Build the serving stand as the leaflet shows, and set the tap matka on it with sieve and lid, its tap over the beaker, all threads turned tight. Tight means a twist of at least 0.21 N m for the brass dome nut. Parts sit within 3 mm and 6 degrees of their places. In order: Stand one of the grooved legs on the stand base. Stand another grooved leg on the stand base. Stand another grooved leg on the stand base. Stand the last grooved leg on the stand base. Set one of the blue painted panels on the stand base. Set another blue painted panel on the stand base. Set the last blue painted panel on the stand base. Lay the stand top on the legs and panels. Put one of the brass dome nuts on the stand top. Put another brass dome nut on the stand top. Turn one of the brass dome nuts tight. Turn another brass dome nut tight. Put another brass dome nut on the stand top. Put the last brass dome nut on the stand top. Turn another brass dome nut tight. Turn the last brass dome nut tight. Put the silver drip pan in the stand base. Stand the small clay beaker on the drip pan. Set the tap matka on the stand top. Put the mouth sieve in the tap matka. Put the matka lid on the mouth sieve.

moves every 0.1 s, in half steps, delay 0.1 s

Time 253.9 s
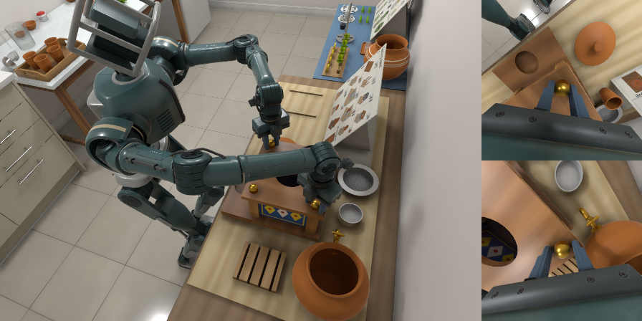C550 R537692363500600499565500424040e463628351 L510690423501600500591500541027e493643496

L504500503500502498513
hold
L502500502500500500500
hold
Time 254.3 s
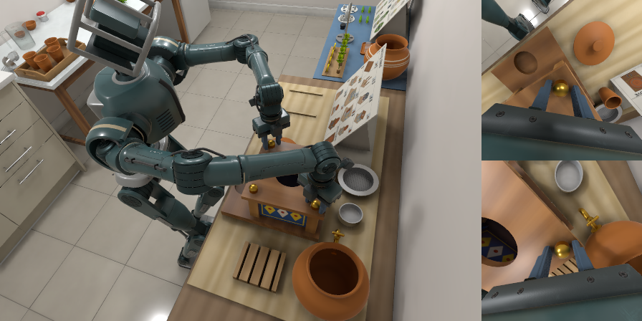C550 R537692363500600499565500424040e463628351 L510690423501600500592499540040e493643496

L500500500
hold
R500486500 L500490500
R500464500 L500470500
R493444484500488500500 L494452511500498500500
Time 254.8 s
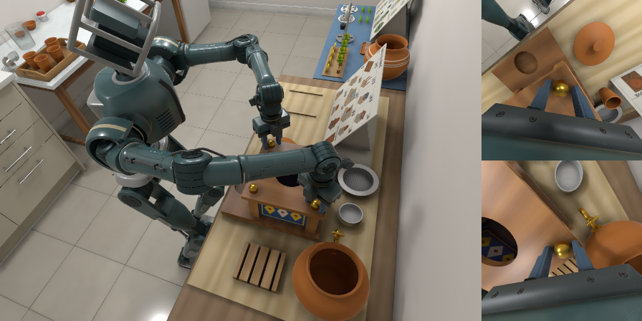C550 R537691363500600499565500424040e463627351 L510690423501600500592499540040e493642497

R479440453500464500500 L479444533500494500500
R464452422500442500500 L463454556500488500500
R454472401500428500500 L450482578500484500500
R453490397500420500482 L442504590500482502500e491498596
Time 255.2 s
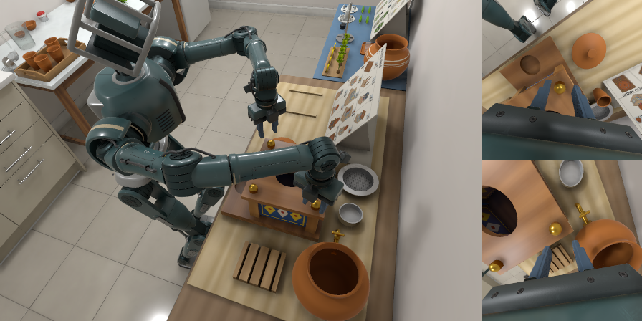C550 R533679353500600499581500442040e458623346 L506679430501600500590499544040e493637503

R454500399500418502500 L438518596502480502500
R456504402500416502500 L438522596502480502500
R456506404500418500500e459510459 L439524594502480502500
R456506402498418500500 L440524590502482502500
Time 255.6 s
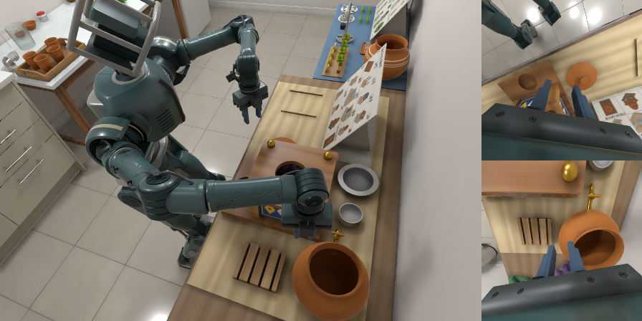C550 R522678329499600500600501506022e446626332 L492682452501600500581499558040e488639530

R456504400498416500500 L445522583502484502500
R454506399500420500500 L454518568502488502500
R454508399500426500500 L468512549500492502500
R462506413498440500500 L480508529500496502500
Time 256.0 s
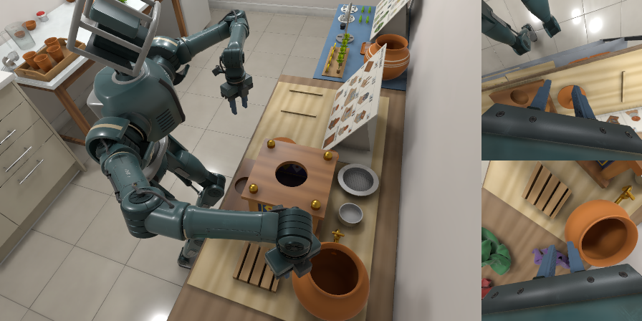C550 R513679310500600500583500555022e440628327 L482686467501600500575500566040e482641542

R472504435498458500500 L491504513
R483502462500474502500
hold
R500500498
